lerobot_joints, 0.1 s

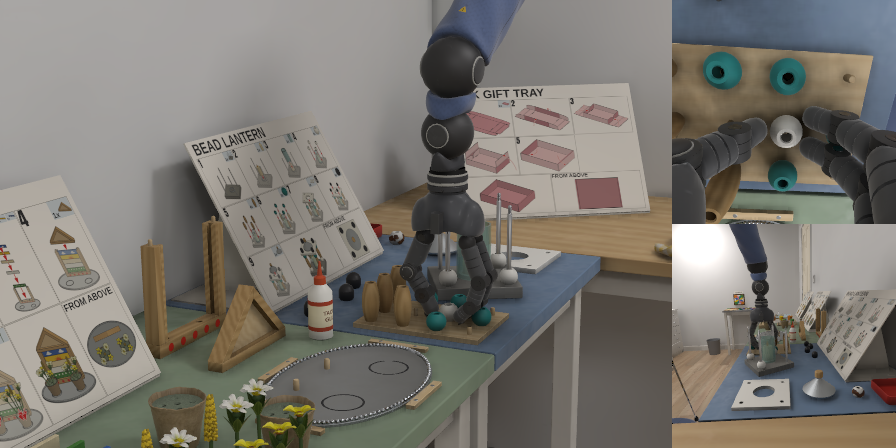R joints -45 133 16 125 -44 4 -3, 579 -424 31, -1 0 -100, -89 46 0, 30, tips 0 -27 177, 15 26 178, -15 26 178. Torso joints 642. Base. Camera 729 1198 538, 1 -97 -23, -100 -1 -2
{"j1.pos": -45.3, "j2.pos": 132.5, "j3.pos": 15.9, "j4.pos": 125.2, "j5.pos": -44.4, "j6.pos": 4.4, "j7.pos": -2.7, "grip.pos": 20, "thumb_x.pos": 0.0, "thumb_y.pos": -26.9, "thumb_z.pos": 176.5, "index_x.pos": 15.2, "index_y.pos": 25.9, "index_z.pos": 177.7, "middle_x.pos": -15.2, "middle_y.pos": 25.7, "middle_z.pos": 177.8, "t1.pos": 642.1, "forward.pos": 0.0, "left.pos": 0.0, "turn_left.pos": 0.0}

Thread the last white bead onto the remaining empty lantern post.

{"j1.pos": -45.2, "j2.pos": 132.5, "j3.pos": 15.9, "j4.pos": 125.2, "j5.pos": -44.4, "j6.pos": 4.3, "j7.pos": -2.7, "grip.pos": 19, "thumb_x.pos": 0.0, "thumb_y.pos": -24.9, "thumb_z.pos": 176.5, "index_x.pos": 15.2, "index_y.pos": 24.5, "index_z.pos": 177.7, "middle_x.pos": -15.2, "middle_y.pos": 24.3, "middle_z.pos": 177.8, "t1.pos": 642.2, "forward.pos": 0.0, "left.pos": 0.0, "turn_left.pos": 0.0}
